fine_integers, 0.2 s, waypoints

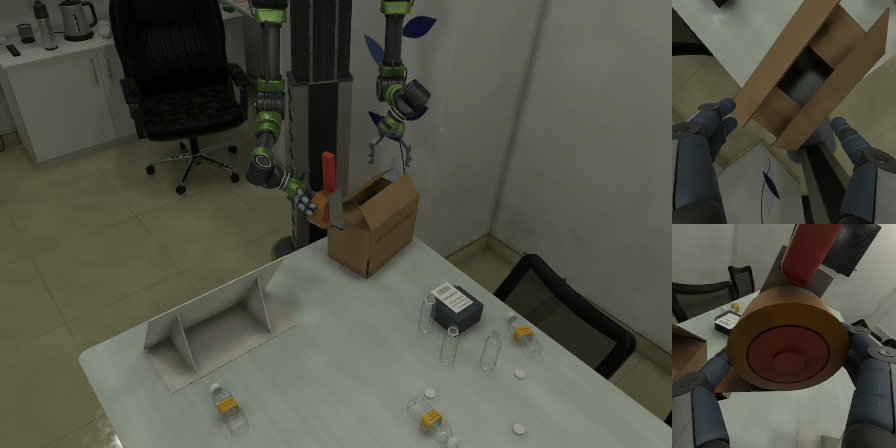R 650 -182 1083, 84 52 -15, 53 -72 46, 99, tips 0 -55 145, 12 61 147, -12 60 147. L 456 98 1094, 25 -7 -97, -37 -93 -3, 105, tips 0 62 145, 12 -60 147, -12 -60 147. Base. Camera 1994 -542 2131, -75 22 -62, 27 96 2
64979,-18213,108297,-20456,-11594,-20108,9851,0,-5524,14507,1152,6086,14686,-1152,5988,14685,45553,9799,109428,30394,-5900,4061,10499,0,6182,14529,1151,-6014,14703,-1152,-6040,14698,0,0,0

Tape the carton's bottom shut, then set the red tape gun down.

65018,-18247,108356,-20470,-11684,-20150,8407,0,-1726,14059,1152,2885,14687,-1151,2778,14689,45569,9762,109436,30425,-5943,4189,10511,0,6098,14546,1152,-6050,14696,-1151,-6093,14644,-306,418,-139
